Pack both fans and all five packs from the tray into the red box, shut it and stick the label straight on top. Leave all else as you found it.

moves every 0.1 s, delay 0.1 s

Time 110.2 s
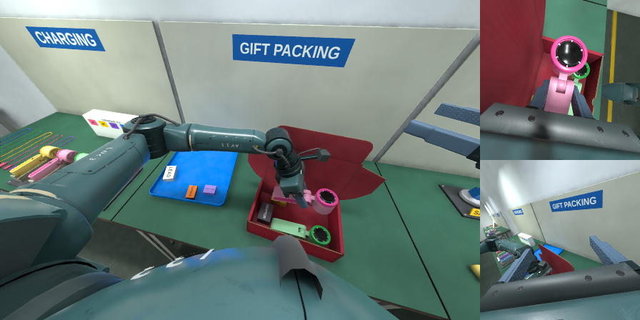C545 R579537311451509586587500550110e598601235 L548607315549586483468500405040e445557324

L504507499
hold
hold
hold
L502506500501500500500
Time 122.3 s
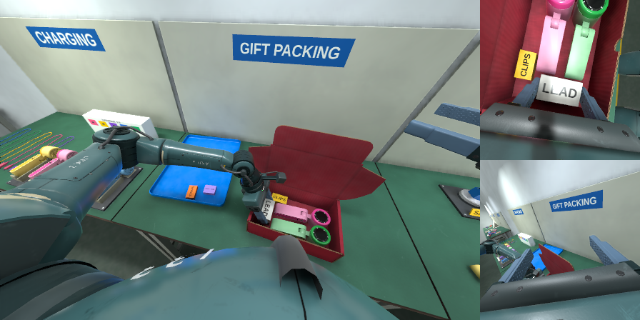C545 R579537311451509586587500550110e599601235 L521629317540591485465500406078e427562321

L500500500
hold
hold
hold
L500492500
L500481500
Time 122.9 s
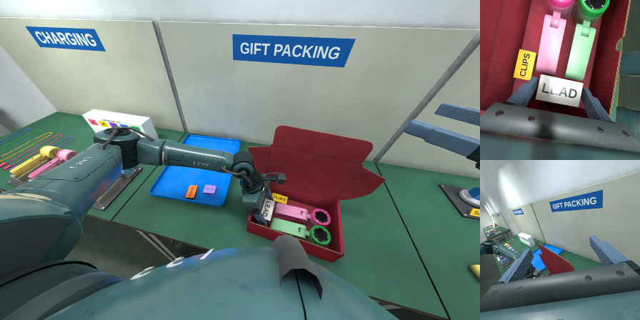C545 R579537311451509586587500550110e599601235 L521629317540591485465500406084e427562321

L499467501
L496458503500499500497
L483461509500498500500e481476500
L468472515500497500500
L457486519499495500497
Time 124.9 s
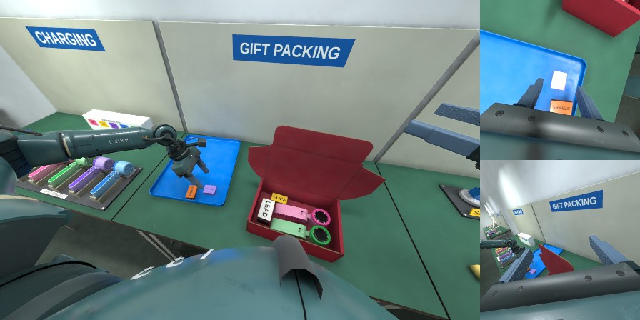C545 R579537311451509586587500550110e599601235 L464620344542591494487500401063e386550300

L502505500500499500497
L504512499500499500496
L506520498
L507526499500499500497
L507527499
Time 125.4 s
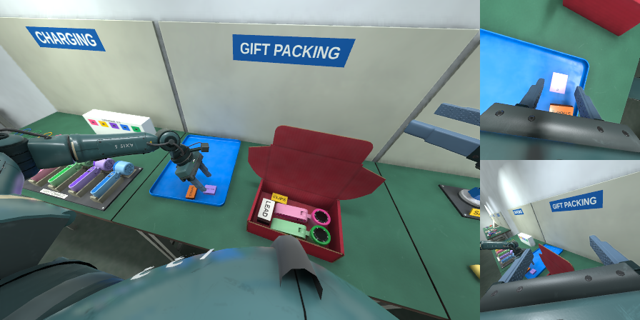C545 R579537311451509586587500550110e599601235 L466626344542591495488500401056e388552301

L506525499500500500497
L504519499
L503513499500500500497
L501506500
hold
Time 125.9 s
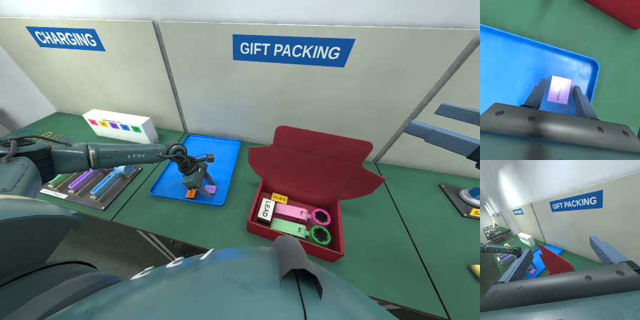C545 R579537311451509586587500550110e599601235 L468636343542591495488500401050e392557304

hold
L500500500500500500497
hold
L500500500500500500497
hold
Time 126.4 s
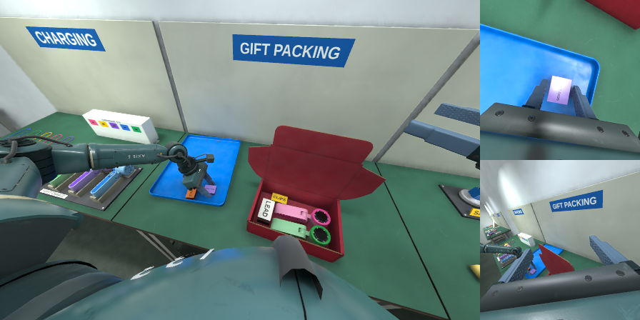C545 R579537311451509586587500550110e599601235 L468636343542591495488500401045e392557304

L500500500500500500497
hold
L500500500500500500497
hold
L500500500500500500497
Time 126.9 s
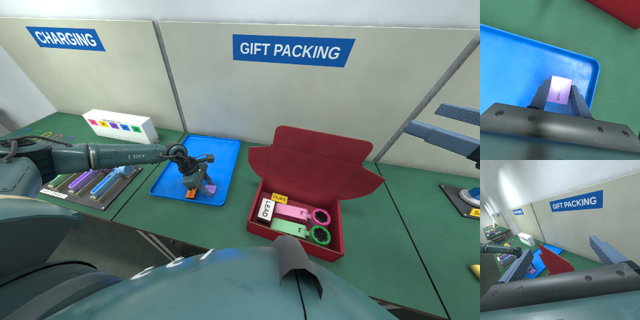C545 R579537311451509586587500550110e599601235 L468636343542591495488500401039e392557304

hold
hold
hold
L498492500
L496481501
L493467501
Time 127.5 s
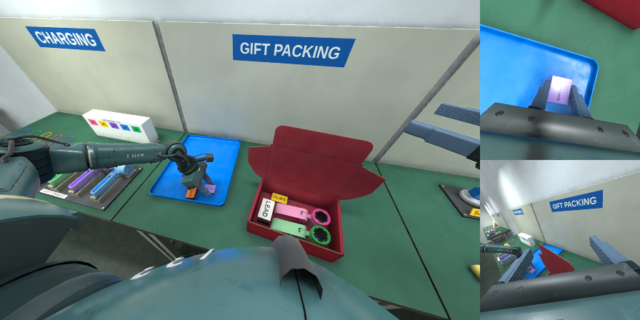C545 R579537311451509586587500550110e599601235 L468634343542591495488500401036e391556303

L493457500
L502453496500501499500
L515457489499502498500
L532470482499504498500e508492510
L544484477499505497500e516497517
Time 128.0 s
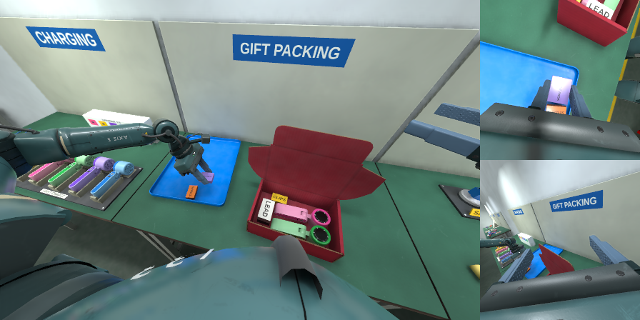C545 R579537311451509586587500550110e599601235 L470612340544590494486500401036e387549300

L551493475499505497500
L553496475499505497500
L554497477499505496500
L555498480499505496500
L555499483499504496500
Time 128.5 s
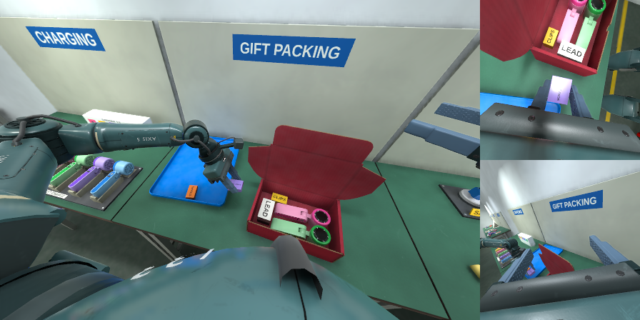C545 R579537311451509586587500550110e599601235 L498609328548587488477499403036e399550311

L556499484499504496500e545505522
L556500485499505496500
L555500487499505497500
L555502488499504497500
L551503489500504497500
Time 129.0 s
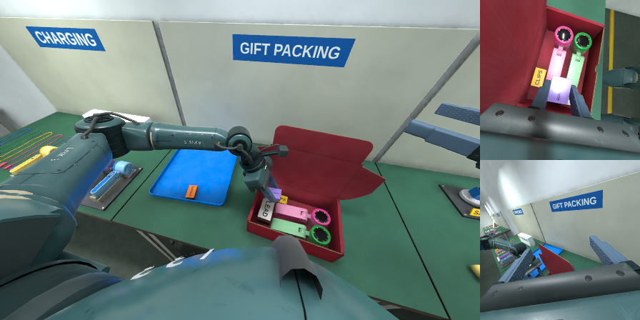C545 R579537311451509586587500550110e599601235 L528609320551584482469499405036e423555322

L535507492500503497500
L518510496
L506508499
hold
hold
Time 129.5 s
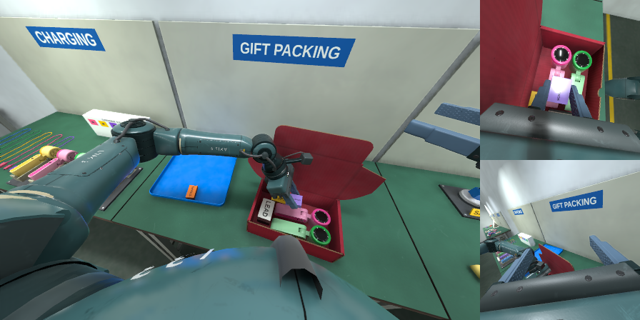C545 R579537311451509586587500550110e599601235 L541612317553582480465500406036e438559323

hold
hold
L500507500
L500515501
L499524501
L499528501
